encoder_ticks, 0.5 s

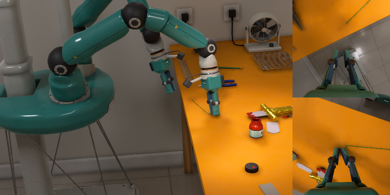R joints 4 51 78 -40 53 2, 603 -286 15, 7 -20 -98, -32 92 -21, 14. L joints -36 48 110 -51 24 53, 457 -79 33, 27 -14 -95, -47 -88 0, 16. Torso joints 463. Camera 368 -1913 766, -1 92 -38, 100 -2 -7
2089,2627,2930,1588,2647,2068,14,1642,2591,3304,1467,2319,2646,16,463

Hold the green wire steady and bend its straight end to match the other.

2018,2647,2946,1584,2608,1922,13,1642,2591,3303,1468,2319,2645,16,463
